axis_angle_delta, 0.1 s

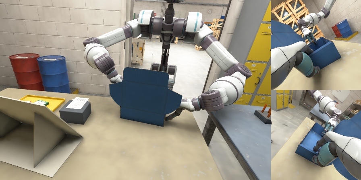R 710 -131 67, 0 1 -100, -4 100 1, 3, tips 22 41 153, 33 65 154, 6 66 153. L 726 99 32, 3 -43 -90, -4 90 -43, 17, tips 22 -41 152, 30 -78 154, 6 -79 154. Base. Camera 1394 99 498, -87 -23 -44, -28 96 6

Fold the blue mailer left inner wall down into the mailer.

right position: 0.0 0.0 -0.9; rotation: 0.06 0.47 0.88 0.3; gripper: 0.0; thumb: 0.2 3.1 -1.2; index: -0.4 -1.8 -0.9; middle: 0.1 -0.8 -0.4
left position: 0.1 -0.1 -0.1; rotation: 1.00 0.05 0.00 6.7; gripper: 0.0; thumb: 0.3 -2.9 -1.1; index: -0.1 1.9 -0.7; middle: 0.0 0.9 -0.3
base: 0.0 0.0 0.0
